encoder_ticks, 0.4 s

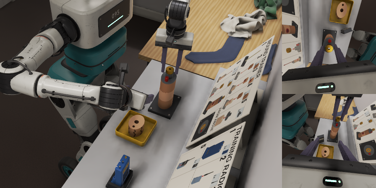R joints -53 113 58 92 153 -82 100, 421 -229 226, -13 76 -64, 99 16 -1, 80. L joints 117 5 -96 79 -63 92 8, 432 -32 203, 0 0 -100, -91 -42 0, 40. Torso joints 328. Base. Camera 855 -932 1071, -36 60 -72, 83 56 5
1440,3339,2713,3096,3789,1117,3186,80,3378,2105,960,2946,1330,3100,2137,40,328,0,0,2048

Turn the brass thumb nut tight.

1439,3339,2712,3097,3788,1119,3185,80,3432,2097,886,2946,1398,3050,2651,40,329,0,0,2048
